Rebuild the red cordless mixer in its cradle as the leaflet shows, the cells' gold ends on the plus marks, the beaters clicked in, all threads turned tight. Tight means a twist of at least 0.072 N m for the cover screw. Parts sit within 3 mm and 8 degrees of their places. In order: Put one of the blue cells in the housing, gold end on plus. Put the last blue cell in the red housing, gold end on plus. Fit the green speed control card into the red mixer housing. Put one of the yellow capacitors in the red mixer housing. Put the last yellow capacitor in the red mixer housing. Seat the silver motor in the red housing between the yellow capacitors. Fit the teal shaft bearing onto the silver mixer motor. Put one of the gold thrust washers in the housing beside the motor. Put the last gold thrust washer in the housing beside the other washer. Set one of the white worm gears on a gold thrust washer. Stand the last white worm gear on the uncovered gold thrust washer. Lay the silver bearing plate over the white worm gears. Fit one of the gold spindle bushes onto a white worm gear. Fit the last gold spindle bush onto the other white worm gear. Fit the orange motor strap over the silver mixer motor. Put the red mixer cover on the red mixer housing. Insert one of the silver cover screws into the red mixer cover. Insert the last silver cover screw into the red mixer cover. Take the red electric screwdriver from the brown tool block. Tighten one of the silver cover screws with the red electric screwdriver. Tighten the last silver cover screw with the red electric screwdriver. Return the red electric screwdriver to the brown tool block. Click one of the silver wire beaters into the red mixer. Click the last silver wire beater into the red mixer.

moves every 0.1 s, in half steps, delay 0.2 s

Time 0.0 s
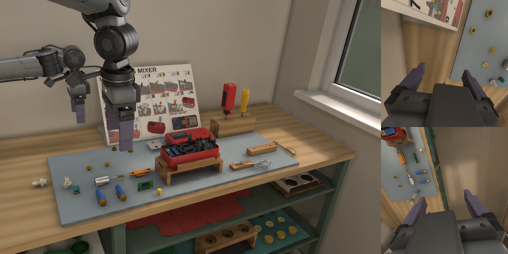C526 R467590411500600500547500412094e428497353 L407629515500600500547500412094e327584474

hold
R500496500 L500496500
R500484500e500484500 L500484500e500484500
R500468500e500466500 L500468500e500466500
R502454500e500456500 L502454500e500456500
R500446500e500454500 L500448500e502456500
R500448500e500454500 L500450500e502458500
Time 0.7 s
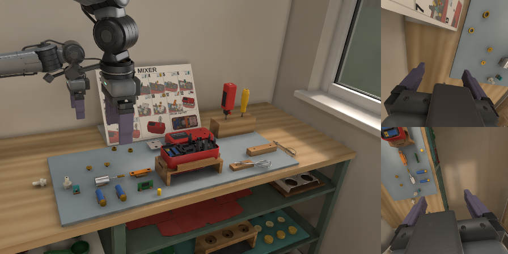C526 R467584411500600500547500412094e428490353 L407622515500600500547500412094e327578474

R500458500e500458500 L500458500e500460500
R500464500e500460500 L500460500e500460500
R500462500e500460500 L500460500e500460500
R500462500e500462500 L500462500e500460500
R500462500e500462500 L500464500e500460500
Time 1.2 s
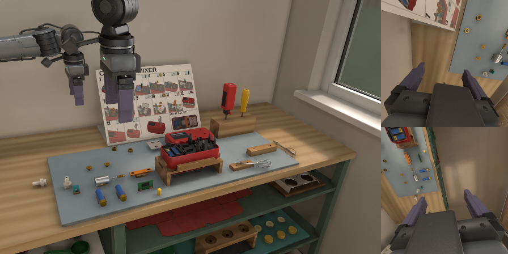C526 R467571411500600500547500412094e428479352 L407610515500600500547500412094e327566474

R500470500e500466502 L500470500e498460500
R500484500e502478502 L500484500e498472500
hold
hold
hold
